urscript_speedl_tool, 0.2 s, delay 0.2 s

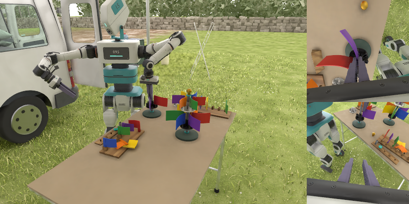R -555 525 1424, 69 71 16, 23 -1 -97, 31. L -27 587 1539, 5 98 17, -96 0 29, 5. Base. Camera 1527, 0 38 93, 100 1 0

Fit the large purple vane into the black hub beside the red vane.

speedl(in_tool([0.000, 0.000, 0.000, 0.00, 0.00, 0.00]), a=5) # right
rq_move(192) # right
speedl(in_tool([-0.003, -0.026, 0.000, -0.09, -0.01, -0.71]), a=5) # left
rq_move(255) # left
set_base([0.000, 0.000, 0.00])
